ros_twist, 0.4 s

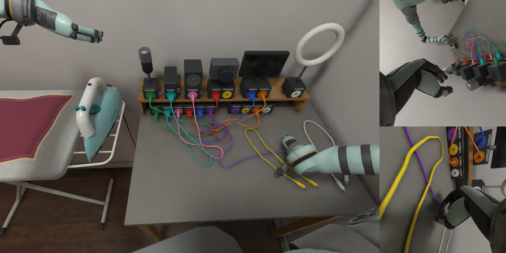R 327 -532 13, -4 -56 -82, 98 -17 7, 0, tips 15 30 90, 16 46 92, 5 36 57. L 637 45 380, 53 -66 -53, 78 63 0, 20, tips 13 -23 105, 18 -55 105, 4 -56 105. Base. Head -19 46. Camera 121 -28 607, 57 -22 -79, -32 -95 3

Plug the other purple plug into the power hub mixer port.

right_twist: {linear: {x: 0.000, y: 0.001, z: 0.059}, angular: {x: 0.00, y: 0.00, z: 0.00}}
right_gripper: {position: 0.000}
right_thumb: {thumb_x: -0.002, thumb_y: -0.005, thumb_z: 0.003}
right_index: {index_x: -0.002, index_y: 0.004, index_z: 0.005}
right_middle: {middle_x: 0.000, middle_y: 0.003, middle_z: 0.001}
left_twist: {linear: {x: -0.001, y: 0.001, z: 0.000}, angular: {x: 0.00, y: 0.00, z: 0.00}}
left_gripper: {position: 0.020}
left_thumb: {thumb_x: 0.000, thumb_y: 0.000, thumb_z: 0.000}
left_index: {index_x: 0.000, index_y: 0.000, index_z: 0.000}
left_middle: {middle_x: 0.000, middle_y: 0.000, middle_z: 0.000}
cmd_vel: {linear: {x: 0.000, y: 0.000}, angular: {z: 0.000}}
head: {pan: 0.00, tilt: 0.00}
